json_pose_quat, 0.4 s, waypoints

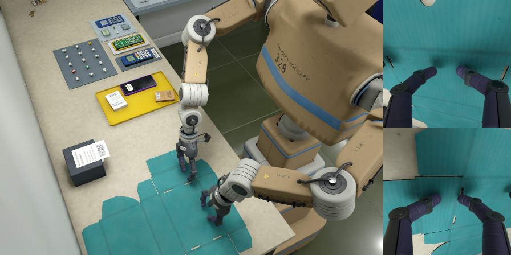R 469 2 21, 17 26 -95, -5 97 25, 25, tips 0 -17 144, 0 24 146. L 471 162 23, 18 -25 -95, 4 97 -24, 30, tips 0 22 144, 0 -24 147. Base. Camera 747 568 1053, -29 -56 -78, -90 44 2
{"right": {"position": [0.469, 0.002, 0.021], "rotation": [0.090, -0.012, 0.987, 0.129], "gripper": 0.025, "thumb": [0.000, -0.017, 0.144], "index": [0.000, 0.024, 0.146]}, "left": {"position": [0.471, 0.162, 0.023], "rotation": [0.092, 0.010, 0.988, -0.125], "gripper": 0.030, "thumb": [0.000, 0.022, 0.144], "index": [0.000, -0.024, 0.147]}, "base": [0.000, 0.000, 0.000]}

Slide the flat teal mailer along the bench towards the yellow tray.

{"right": {"position": [0.439, -0.033, 0.017], "rotation": [0.085, -0.011, 0.988, 0.128], "gripper": 0.043, "thumb": [0.000, -0.036, 0.148], "index": [0.000, 0.025, 0.146]}, "left": {"position": [0.439, 0.127, 0.017], "rotation": [0.088, 0.011, 0.988, -0.130], "gripper": 0.037, "thumb": [0.000, 0.030, 0.148], "index": [0.000, -0.025, 0.147]}, "base": [0.000, 0.000, -0.001]}
